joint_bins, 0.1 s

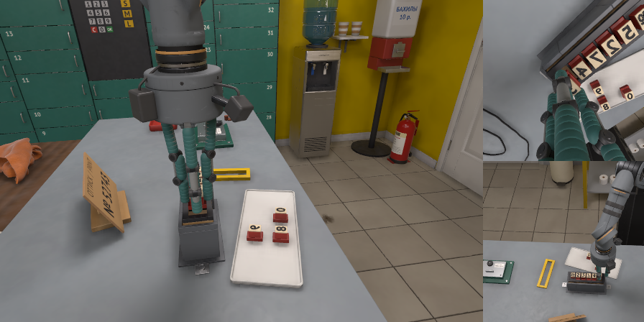R joints 22 4 49 85 -14 53 -40, 597 -245 1002, 0 0 -100, 0 -100 0, 26. Torso joints 897. Camera 580 158 1265, -13 -88 -45, -99 15 -2

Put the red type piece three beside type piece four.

128 128 130 127 128 127 128 41 128
